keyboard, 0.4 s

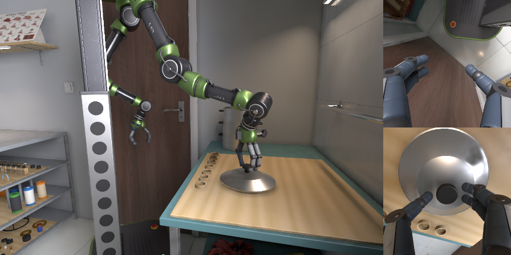R 207 285 772, 2 100 -6, 37 -7 -93, 50, tips 0 -34 146, 12 33 147, -12 33 147. L -333 331 1353, 14 99 5, -93 15 -33, 64, tips 0 41 145, 12 -40 146, -12 -40 146. Base. Camera 1163, 0 18 98, 100 1 0

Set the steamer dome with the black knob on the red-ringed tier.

R> x8 thumb 0 5 0 index 0 -5 0 middle 0 -5 0
